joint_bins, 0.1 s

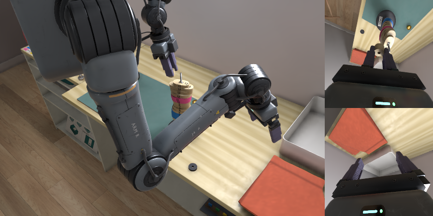R joints -2 6 -15 113 29 -90 -13, 469 -215 287, 34 0 -94, 0 100 0, 94. L joints 72 43 -95 137 -77 -32 132, 304 122 347, 17 -17 -97, 73 69 0, 26. Torso joints 748. Base. Camera -22 -716 948, 24 72 -65, 93 -37 -7

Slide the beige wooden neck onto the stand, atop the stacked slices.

128 128 128 128 128 128 128 255 134 130 124 122 134 134 120 0 128 128 128 128
